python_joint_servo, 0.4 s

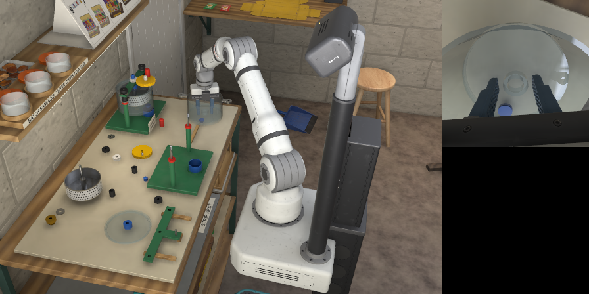R joints 52 50 76 0 53 13, 459 -518 38, 0 -1 -100, -91 -42 0, 44. Torso joints 530. Base. Camera -59 1166 1166, 21 -77 -60, -96 -26 1
arm.servo_j([0.913, 0.871, 1.330, -0.004, 0.933, 0.223])
arm.gripper.move(0.044)
torso.move(0.530)
base.move(0.000, 0.000, 0.000)

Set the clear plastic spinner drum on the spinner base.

arm.gripper.move(0.023)
